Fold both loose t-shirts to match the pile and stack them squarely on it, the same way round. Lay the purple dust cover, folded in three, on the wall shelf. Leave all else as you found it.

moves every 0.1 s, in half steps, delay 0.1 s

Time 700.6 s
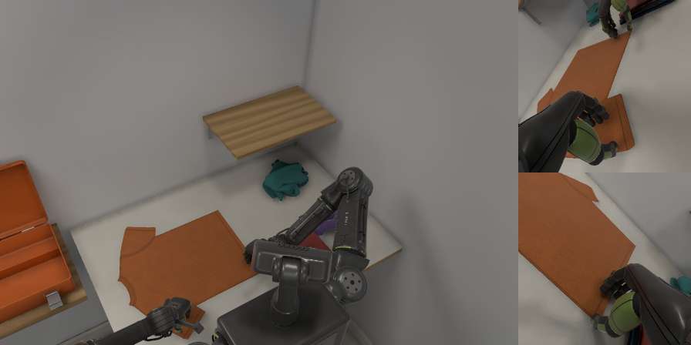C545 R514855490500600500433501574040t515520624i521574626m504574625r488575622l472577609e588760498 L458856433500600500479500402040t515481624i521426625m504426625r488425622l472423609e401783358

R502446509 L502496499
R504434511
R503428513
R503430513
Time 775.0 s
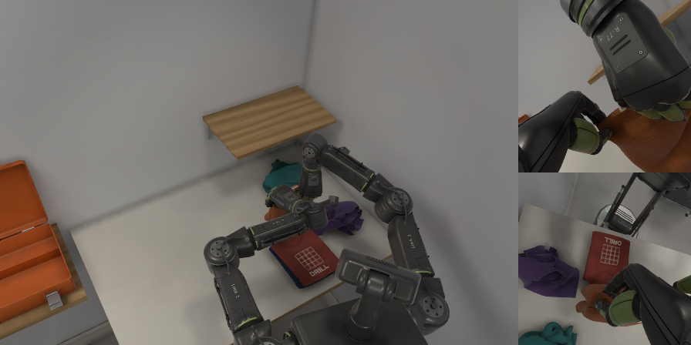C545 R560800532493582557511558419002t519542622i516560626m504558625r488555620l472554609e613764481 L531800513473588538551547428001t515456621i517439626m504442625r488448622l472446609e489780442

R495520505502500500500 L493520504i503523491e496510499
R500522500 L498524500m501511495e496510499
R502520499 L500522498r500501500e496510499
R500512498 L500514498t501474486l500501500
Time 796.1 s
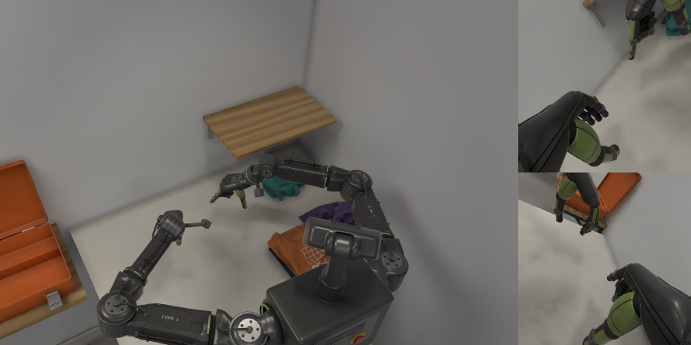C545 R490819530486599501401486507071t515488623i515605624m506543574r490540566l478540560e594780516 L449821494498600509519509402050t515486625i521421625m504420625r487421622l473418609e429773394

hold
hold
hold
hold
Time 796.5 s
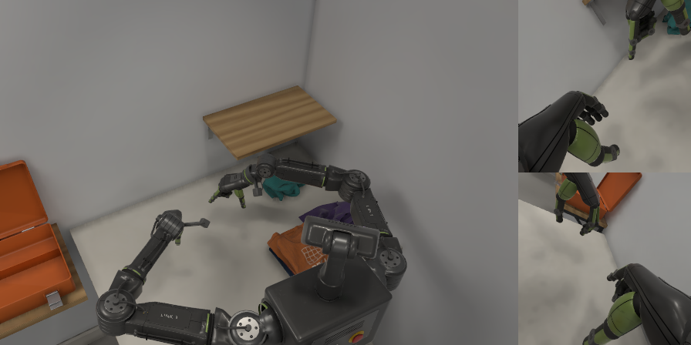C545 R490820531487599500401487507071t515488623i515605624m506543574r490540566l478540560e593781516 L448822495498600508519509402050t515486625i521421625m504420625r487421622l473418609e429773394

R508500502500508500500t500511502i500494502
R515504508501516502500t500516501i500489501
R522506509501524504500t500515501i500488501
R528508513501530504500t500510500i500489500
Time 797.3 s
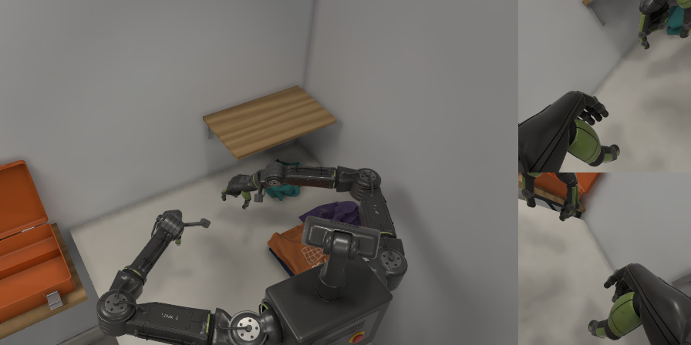C545 R497823535484599507408483535037t515512625i515584626m506543574r490540566l478540560e602779516 L449822495498600508519509402050t515486625i521421625m504420625r487421622l473418609e429773394

R533508516501534504500t500502500i500496500
R535510516501534504500t500502500
R533508518501532504500t500499500
R533510518501534504500t501505499i501493499m500500499r500500499l500500499
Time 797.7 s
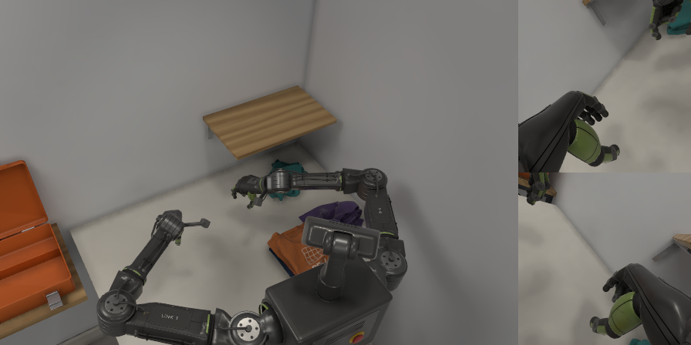C545 R505826540483598513422479559030t515515625i515577625m506543574r490540566l478540560e609780516 L448822495498600508519509402050t515486625i521421625m504420625r487421622l473418609e429773394

R533508518503534505500t500500499i500499500m500501500l500499500
R535508518503534505500t500505499i500496499l501500499
R536508521501534504500t500499500i500503500m500500501l501500500
R536510521501534504500i500502500e506504499
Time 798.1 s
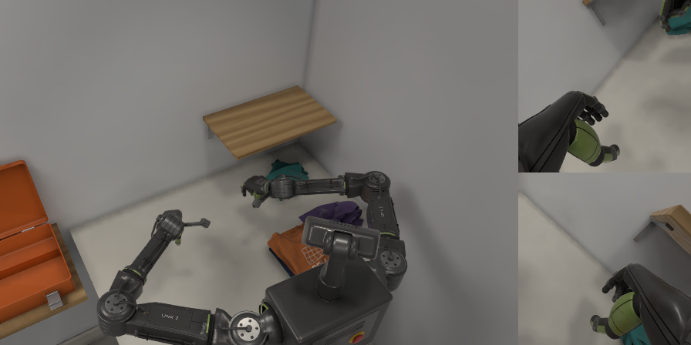C545 R511827544484597518438476575027t515517624i515575625m506544574r490540566l478539559e611782516 L448822495498600508519509402050t515486625i521421625m504420625r487421622l473418609e429773394

R536510521501532506500r500500501
R536508521498532508500
R538510523495530511500
R539508526494530515500
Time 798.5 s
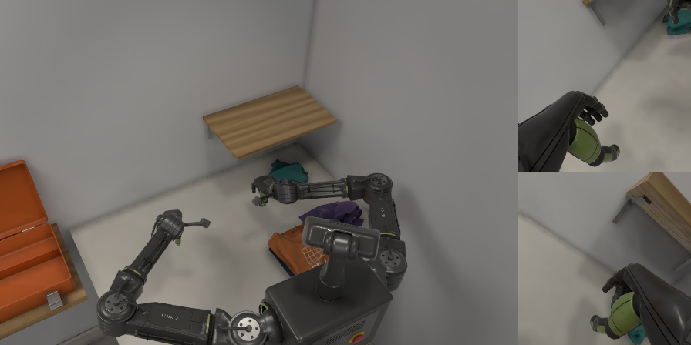C545 R519830550484596522463474589028t515517624i515576625m506543574r490540566l479539559e614785516 L448822495498600508519509402050t515486625i521421625m504420625r487421622l473418609e429773394

R539510527492530517500
R538508529492530517500
R538508529492528515500
R538508531494528515500e517508496
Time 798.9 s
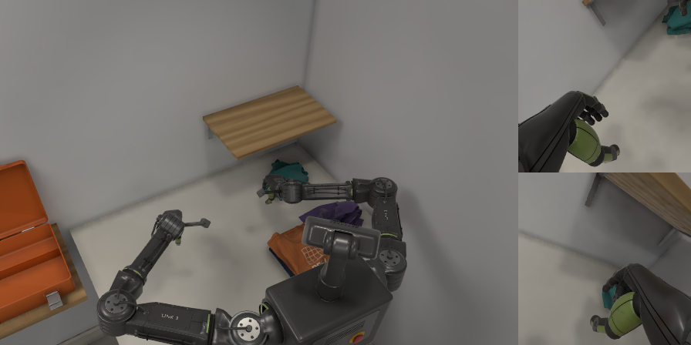C545 R527833556477595521487476596028t515517624i515576625m506543574r490540566l479539559e619789515 L449822495498600508519509402050t515486625i521421625m504420625r487421622l473418609e429773394

R537508533494530517500e517508496
R537508535494530517500e517508496
R539510536492530515500
R539508536492528515500
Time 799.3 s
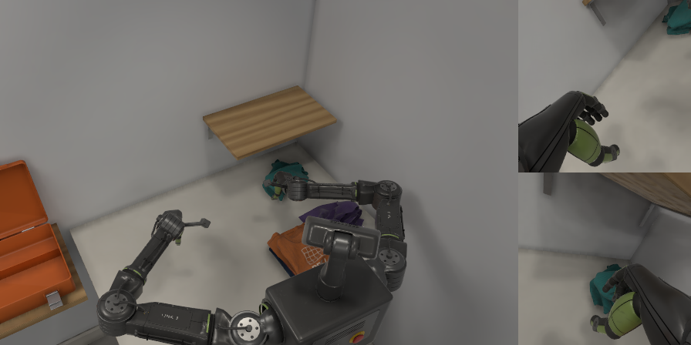C545 R534834563470593522508480598028t515517624i515576625m506543574r490540566l479539559e622790514 L449822495498600508519509402050t515486625i521421625m504420625r487421622l473418609e429773394

R540508540494528517500
R540508540494530517500
R541510542494530515500
R543510543494528515500
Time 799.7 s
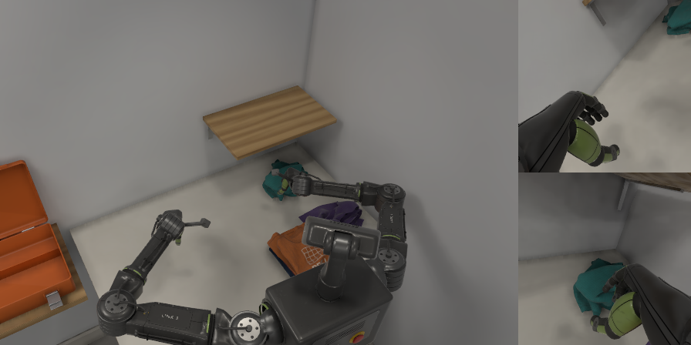C545 R543837572464590525534488593028t515517624i515576625m506543574r490540566l479539559e625794513 L449822495498600508519509402050t515486625i521421625m504420625r487421622l473418609e429773394

R544512547492526519500e513504495
R547512552491524522500e513504495
R549514556490522524500e513506495
R549516563490520524500
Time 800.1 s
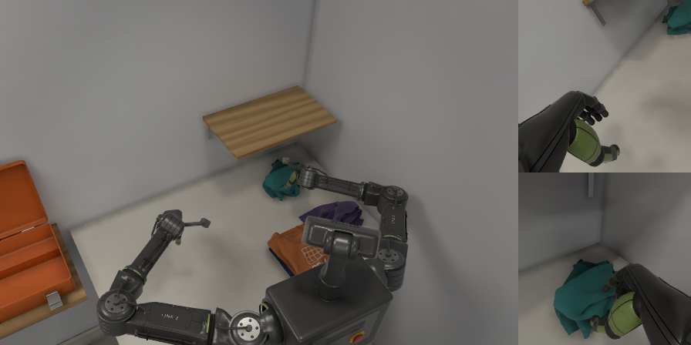C545 R553840584455585527552501585028t515517624i515576625m506543574r490540566l479539559e628795512 L449822495498600508519509402050t515486625i521421625m504420625r487421622l473418609e429772394

R550514569490520524500
R548516569490520524500
R538514556493516521500
R528508539494510515500
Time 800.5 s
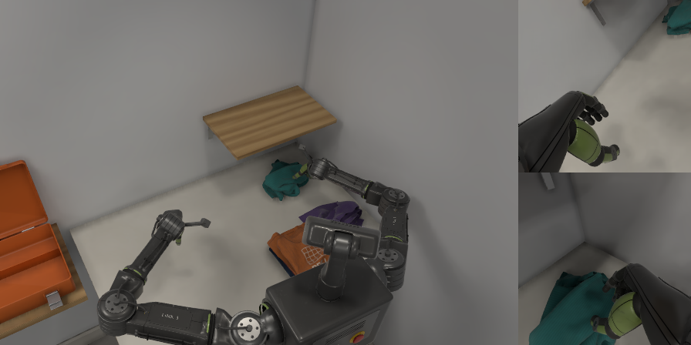C545 R563844599444578528562518576028t515517624i515576625m506543574r490540566l479539559e627797512 L449822495498600508519509402050t515486625i521421625m504420625r487421622l473418609e429773394

R516502520498506508500
hold
hold
hold
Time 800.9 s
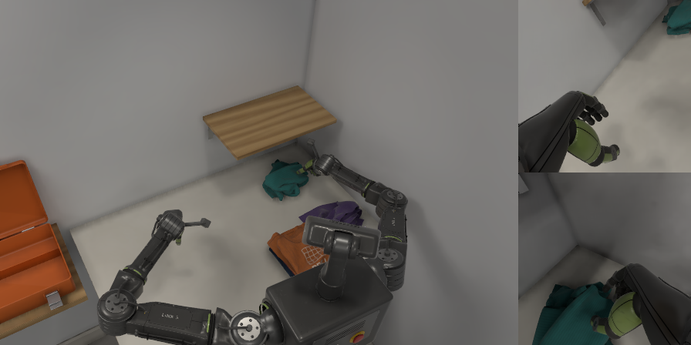C545 R565845603441575529564522573028t515517624i515576625m506543574r490540566l479539559e627798512 L449822495498600508519509402050t515486625i521421625m504420625r487421622l473418609e429773394

hold
hold
R499496498
R497496497
hold
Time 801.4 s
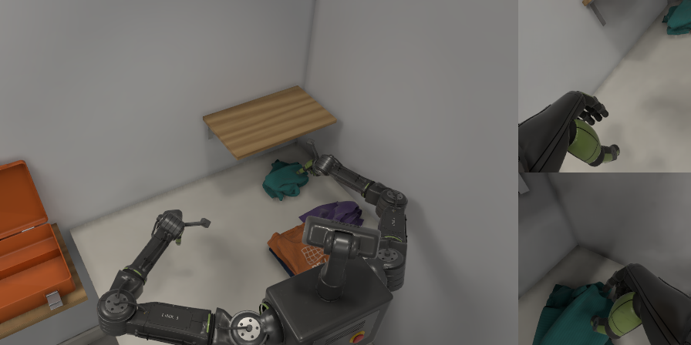C545 R565844603441576529564522573028t515517624i515576625m506543574r490540566l479539559e627798512 L449822495498600508519509402050t515486625i521421625m504420625r487421622l473418609e429773394

hold
hold
R503498505498502501500
R503500513497504503500
R501504521496506507500
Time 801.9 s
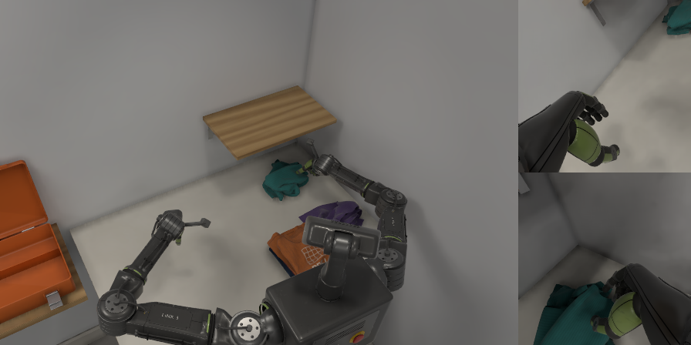C545 R565844604441575528565523573028t515517624i515576625m506543574r490540566l479539559e625798512 L449822495498600508519509402050t515486625i521421625m504420625r487421622l473418609e429773394

R502510525494508509500
R501512523494510509500
R498512518494508509500
R497516514497506505500
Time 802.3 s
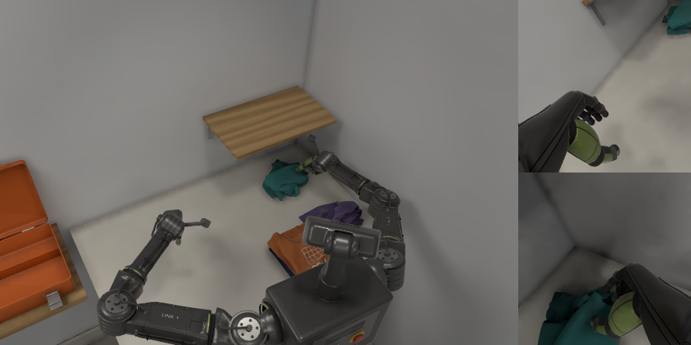C545 R565847609438573529567531568028t515517624i515576625m506543574r490540566l479539559e619799513 L449822495498600508519509402050t515486625i521421625m504420625r487421622l473418609e429773394

R494518509
R493516504
R495514503
R498506500500500500500
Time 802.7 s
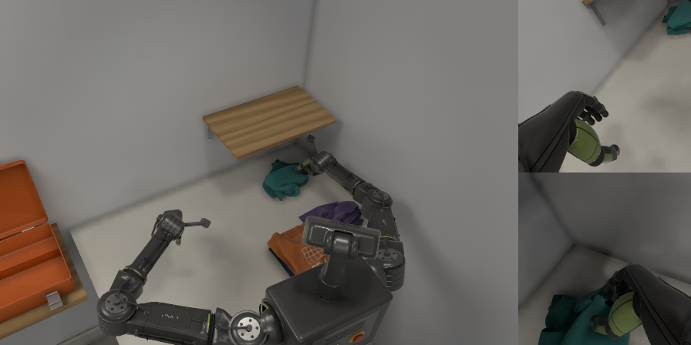C545 R564851611437572529568532566028t515517624i515576625m506543574r490540566l479539559e615801514 L449822495498600508519509402050t515486625i521421625m504420625r487421622l473418609e429773394

R500500498
hold
hold
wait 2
R499496496t500501500
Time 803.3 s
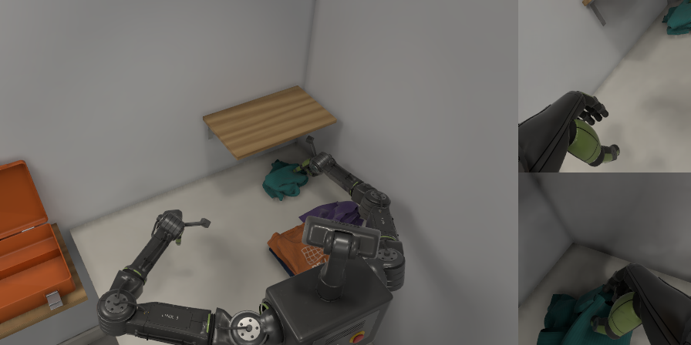C545 R563852611437572529568533566028t515517624i515576625m506543574r490540566l479539559e614801514 L449822495498600508519509402050t515486625i521421625m504420625r487421622l473418609e429773394

Rt500508499i500493499m500500499r500500499
R499496496t501516498i501486498m500500497r500500497l500500497
R497496495t502521496i502481496
R497496495t501517496i501484496m500500497r500500497
